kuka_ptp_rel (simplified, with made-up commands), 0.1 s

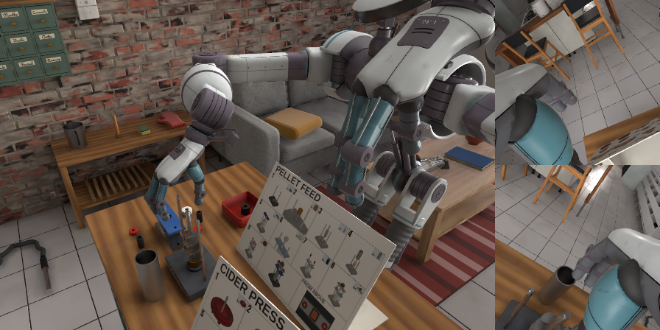R joints 114 26 -87 98 -124 80 -109, 793 43 250, 1 1 -100, 100 6 1, 74, tips 21 11 153, 34 105 154, 9 105 154. L joints 122 67 -53 92 73 -103 28, 678 524 576, 0 0 -100, -98 -19 0, 119, tips 21 14 152, 30 -130 154, 6 -130 154. Torso joints 478. Base. Camera 989 773 793, -40 -76 -51, -87 48 -3

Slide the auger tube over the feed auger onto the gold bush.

R: PTP_REL {A1 -0.12, A2 -1.15, A3 0.04, A4 -3.47, A5 0.35, A6 -1.23, A7 -2.01}
R: GRIP(73.5)
